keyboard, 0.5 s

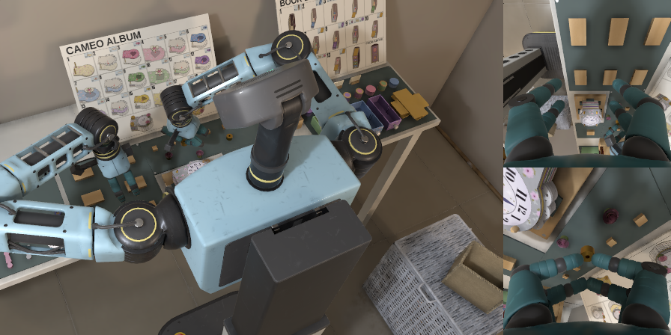R -45 1146 933, 12 95 30, -93 0 36, 8, tips 19 -12 109, 19 13 109, -19 6 108, -19 -7 108. L -187 1065 715, 16 98 8, -45 0 89, 70, tips 19 43 131, 19 -43 131, -19 -43 131, -19 43 131. Base. Camera 1204, 10 80 59, 99 -12 0

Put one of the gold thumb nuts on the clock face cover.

R> a20 r24 s82 q30 x8 thumb 0 3 -1 index 0 -4 -3 middle 0 -2 -3 ring 0 3 -2 L> x1
